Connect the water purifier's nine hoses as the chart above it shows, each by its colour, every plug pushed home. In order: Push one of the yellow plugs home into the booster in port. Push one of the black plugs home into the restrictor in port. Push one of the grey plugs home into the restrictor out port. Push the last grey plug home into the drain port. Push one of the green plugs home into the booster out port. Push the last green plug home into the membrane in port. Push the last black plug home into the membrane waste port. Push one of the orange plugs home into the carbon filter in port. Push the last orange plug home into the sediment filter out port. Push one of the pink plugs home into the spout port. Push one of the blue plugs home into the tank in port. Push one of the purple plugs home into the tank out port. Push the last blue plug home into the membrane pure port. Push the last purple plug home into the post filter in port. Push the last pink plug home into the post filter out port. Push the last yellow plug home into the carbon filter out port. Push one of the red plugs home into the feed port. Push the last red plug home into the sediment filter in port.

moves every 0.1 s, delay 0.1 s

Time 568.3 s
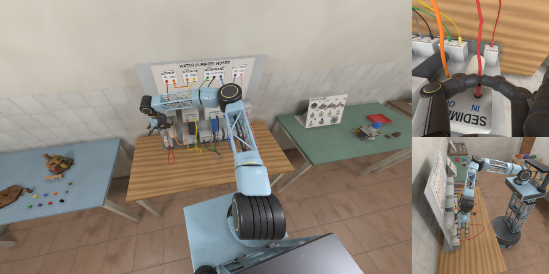C550 R421686431507596527402512482000t500486659i530624657m500508661r470623659e528600395 E484550

R498500507t500519487i500493506m500472478r500492507
R498499509i500492506m500474480r500494505
R499499512i500492506r500495504
R499500514i500492506r500495503
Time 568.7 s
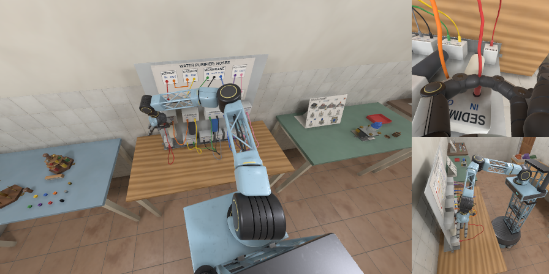C550 R420686433507596527403512481000t500488658i530615665m500506659r470613667e527601395 E484550

R499500516i500492505
R498501513r500498501
Ri500497502r500494503
Ri500495502r500493504
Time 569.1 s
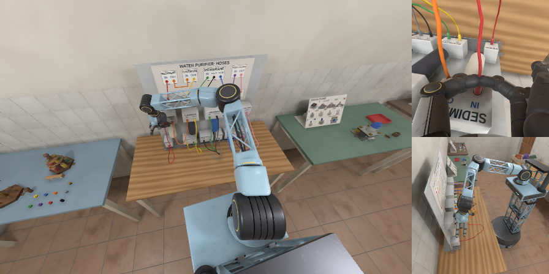C550 R420686435507596527403512481000t500488658i530606671m500506659r470608670e526601396 E484550

Ri500495503
Ri500497502r500494503
Ri500496502
Ri500498501r500496502
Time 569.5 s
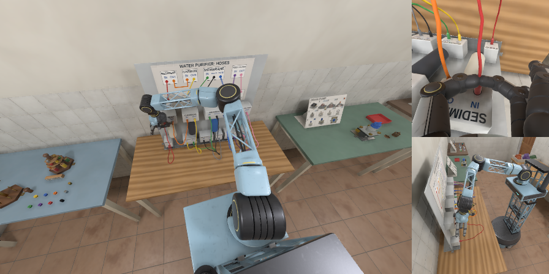C550 R420686435507596527402512482000t500488658i530602673m500506659r470600674e526600396 E484550

Ri500499500r500496502
R499500511t500515491i500503498m500477484r500499500e499505501
R500500507t500500501i500511493m500495497r500511494
R501501504t500480508i500516490m500522508r500519489
R501500500t500471509i500516489m500534510r500520487
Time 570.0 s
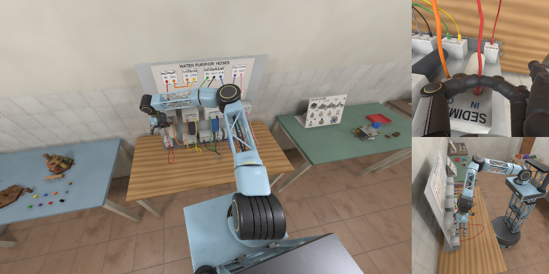C550 R420686434507596527402512482000t500488658i530603672m500506660r470599675e527601396 E484550

R502496494t500473508i500515488m500537509r500515489
R502488485t500481503i500510491m500521503r500512490e503494499
R503481475501502500500t500491501m500507500e506487497
R507481463504504501500t500497500e509481496
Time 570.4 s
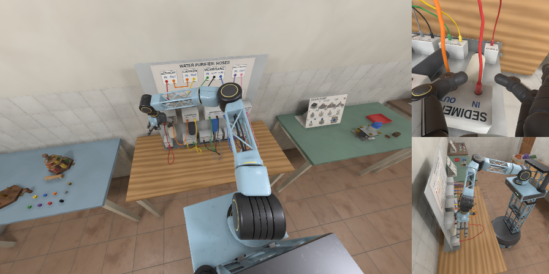C550 R421684431507596527402512482057t500461667i530621659m500541670r470620661e529599395 E484550

R512486452507507502500m500499500e512478495
R516495445509510503500i500501500m500499500e508478494
R519504443510511503500t500500499e502481494
R519510443509511502500e495486495
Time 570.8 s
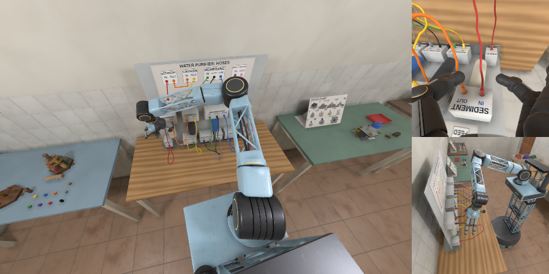C550 R425678412507593536401510493060t500457667i530625656m500541669r470624657e533590393 E484550

R520513444508512502500e488491496
R521515444508512501500e481495497
R521516444508512501500e473499497
R520517445507512500500e467502497
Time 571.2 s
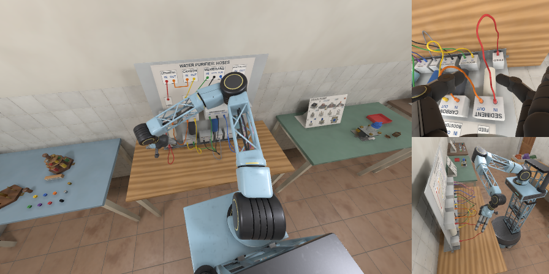C550 R434683387511587548401506512060t500457667i530625657m500541669r470625657e529585391 E484550

R520516446507512500500e462505496
R519514449507511500500e456497490
R516512455506509500500e454486484
R512508465504506499500
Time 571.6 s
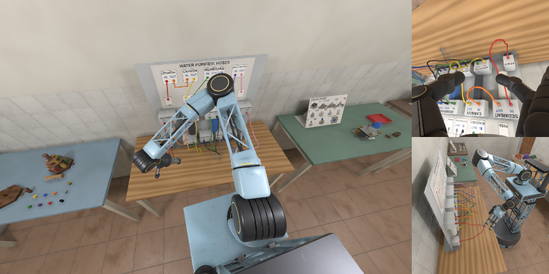C550 R441689366517582555404501527060t500457667i530625657m500541669r470625657e513585388 E484550

R507504478502504499500
R504502491
R501501498
hold
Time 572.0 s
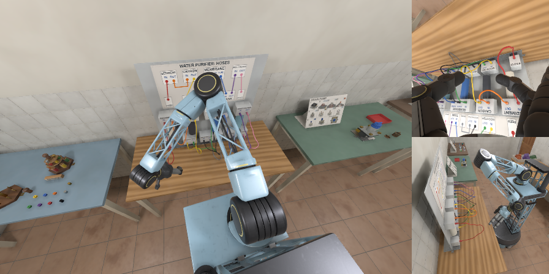C550 R446692353521578558406499535060t500457667i530625657m500541669r470625657e503582384 E484550

hold
hold
hold
hold
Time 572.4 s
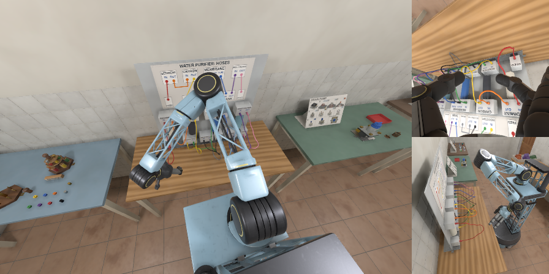C550 R446692353521579558406500535060t500457667i530625657m500541669r470625657e502582384 E484550

hold
hold
hold
hold
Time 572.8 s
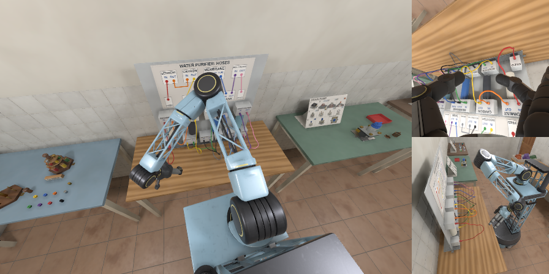C550 R446692353522579558406500535060t500457667i530625657m500541669r470625657e502582385 E484550

hold
hold
hold
hold
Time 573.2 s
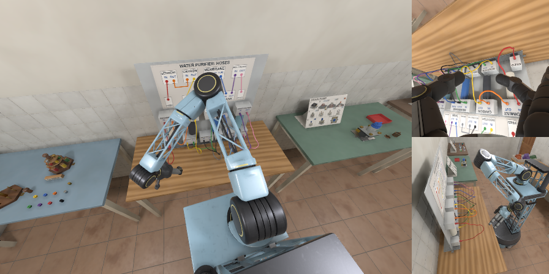C550 R446692353522579558406500535060t500457667i530625657m500541669r470625657e502582385 E484550

done
